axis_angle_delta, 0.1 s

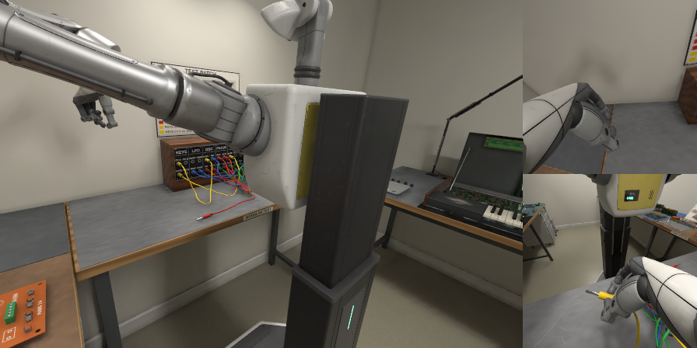R 463 -277 158, -24 -48 -85, -78 61 -12, 0, tips 18 40 122, 19 63 123, 7 49 67, -11 47 60. L 504 376 334, 12 -23 -97, -89 -46 0, 5, tips 17 -36 122, 19 -66 124, 7 -47 80, -11 -44 71. Base. Camera -346 495 451, 70 -64 -32, -65 -75 6

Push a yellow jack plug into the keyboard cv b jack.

right position: 0.2 2.6 0.6; rotation: -0.04 -0.07 1.00 14.0; gripper: 0.1; thumb: 0.2 1.2 -0.4; index: 0.2 -1.1 -0.5; middle: 0.0 0.0 0.0; ring: 0.0 0.0 0.0
left position: 0.0 0.0 0.0; gripper: 0.5; thumb: 0.0 0.0 0.0; index: 0.0 0.0 0.0; middle: 0.0 0.0 0.0; ring: 0.0 0.0 0.0
base: 0.0 0.0 0.0
